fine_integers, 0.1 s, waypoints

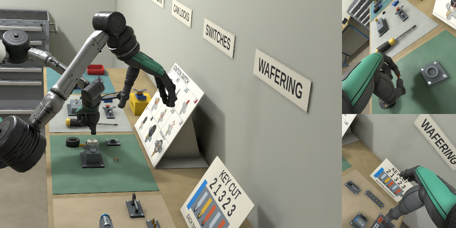R 457 -434 360, 0 0 -100, 100 0 0, 96, tips 15 -12 123, 21 106 124, 4 106 125, -13 107 122, -28 104 102. L 550 220 33, 1 0 -100, -18 -98 0, 2, tips 18 -34 106, 18 -58 108, 6 -43 67, -9 -40 59, -21 -40 54. Base. Camera -86 -1634 762, 43 85 -31, 90 -44 7
45661,-43387,36011,-22208,-22207,-2,9600,1496,-1203,12307,2111,10564,12424,395,10632,12533,-1254,10667,12163,-2814,10436,10223,54996,22033,3317,-31279,2898,-102,231,1764,-3360,10594,1823,-5844,10802,620,-4338,6682,-949,-4047,5925,-2084,-3956,5355,0,0,0

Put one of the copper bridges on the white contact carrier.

45655,-43334,36012,-22213,-22211,-6,9600,1492,-1200,12307,2112,10562,12425,393,10631,12533,-1256,10666,12164,-2815,10434,10224,53422,17401,7269,-29505,10593,-232,20,1814,-3632,10473,1882,-5587,10644,615,-4334,6664,-1051,-4147,5771,-2040,-3994,5311,-55,75,4
